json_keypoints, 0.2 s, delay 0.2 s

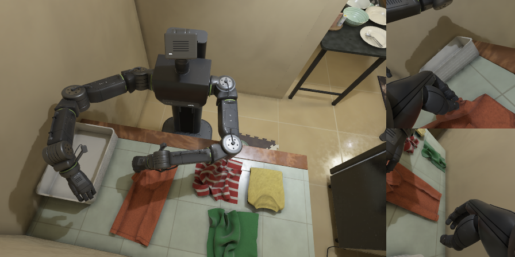R 634 -283 1062, 20 -14 -97, 59 81 0, 20, tips 13 23 105, 18 56 105, 3 55 105, -11 56 102, -23 58 91. L 473 -138 949, -3 -14 -99, -1 99 -14, 0, tips 13 -32 105, 18 -43 106, 3 -42 105, -11 -38 102, -23 -40 92. Base. Camera 752 119 1909, -46 -4 -89, -12 99 2
{"right": {"points": [610.4, -265.4, 1178.1, 622.4, -298.7, 1061.7, 646.0, -266.7, 1061.7], "thumb": [12.5, 23.2, 104.7], "index": [17.6, 55.9, 105.5], "middle": [3.3, 55.3, 105.4], "ring": [-10.8, 56.3, 102.4], "little": [-23.2, 58.0, 91.5]}, "left": {"points": [476.8, -121.4, 1067.3, 472.5, -128.0, 947.2, 472.8, -147.8, 949.9], "thumb": [12.6, -32.0, 105.4], "index": [18.1, -43.4, 105.9], "middle": [3.5, -42.0, 105.5], "ring": [-10.9, -38.0, 101.8], "little": [-23.1, -39.6, 92.0]}, "base": [0.0, 0.0, 0.000]}

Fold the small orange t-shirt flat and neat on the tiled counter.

{"right": {"points": [610.4, -265.3, 1178.1, 622.3, -298.7, 1061.7, 646.1, -266.4, 1061.8], "thumb": [12.5, 22.8, 104.6], "ring": [-10.8, 55.6, 102.5], "little": [-23.2, 58.0, 91.4]}, "left": {"points": [481.8, -92.1, 1061.9, 476.9, -106.0, 942.4, 476.0, -125.6, 946.4], "thumb": [15.0, -58.3, 93.5], "index": [16.7, -29.1, 99.8], "middle": [3.4, -35.5, 101.9], "ring": [-10.8, -38.7, 102.2], "little": [-23.1, -40.5, 91.9]}, "base": [0.0, -0.1, -0.001]}
